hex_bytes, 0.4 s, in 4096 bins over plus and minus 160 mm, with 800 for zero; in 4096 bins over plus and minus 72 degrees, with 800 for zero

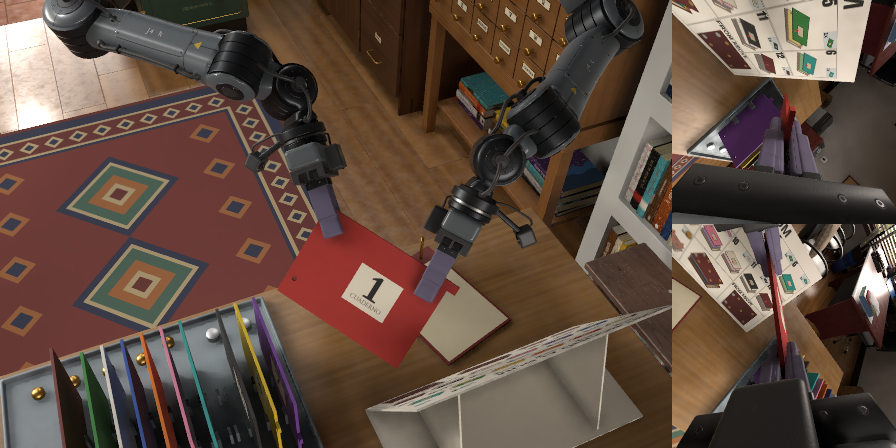R -17 749 686, 30 64 -70, -20 -68 -71, 9. L 116 797 607, -45 71 -54, -19 -67 -72, 9. Base. Camera 1081, -1 73 68, 100 2 0

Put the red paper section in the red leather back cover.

7FD7F68028057F5805AE4800800800800800800FED800800800
